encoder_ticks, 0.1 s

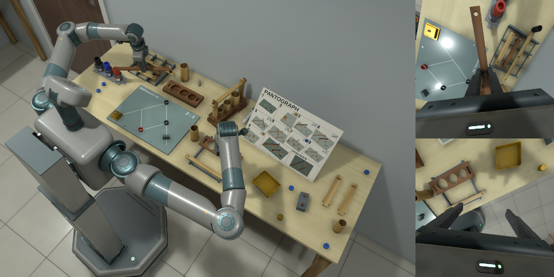R joints 98 87 -82 129 -79 102 -107, 388 -463 204, 0 0 -100, -50 -87 0, 128. L joints 92 42 -81 108 88 -101 14, 599 227 191, 10 7 -99, 78 61 12, 21. Torso joints 637. Base. Camera -244 -871 1534, 44 34 -83, 62 -78 0
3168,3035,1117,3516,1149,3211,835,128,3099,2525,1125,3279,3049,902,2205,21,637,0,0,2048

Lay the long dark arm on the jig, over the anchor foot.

3178,3033,1114,3514,1154,3216,836,128,3075,2510,1103,3407,3054,913,2466,0,633,0,0,2048
